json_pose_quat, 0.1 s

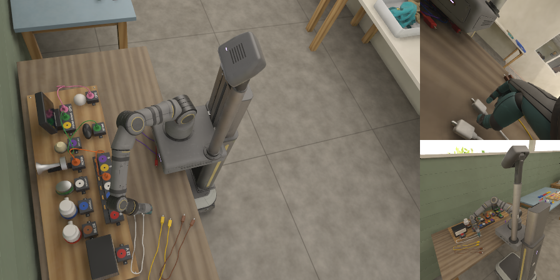R 303 327 23, 2 -1 -100, -98 21 -2, 16, tips 13 19 104, 13 60 105, 5 36 63. Base. Camera 416 755 1556, -29 -40 -87, -94 31 17
{"arm": {"position": [0.303, 0.327, 0.023], "rotation": [0.006, -0.627, 0.779, -0.008], "gripper": 0.016, "thumb": [0.013, 0.019, 0.104], "index": [0.013, 0.060, 0.105], "middle": [0.005, 0.036, 0.063]}, "base": [0.000, 0.000, 0.000]}

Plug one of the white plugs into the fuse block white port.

{"arm": {"position": [0.303, 0.326, 0.013], "rotation": [0.007, -0.627, 0.779, -0.008], "gripper": 0.017, "index": [0.013, 0.060, 0.106]}}
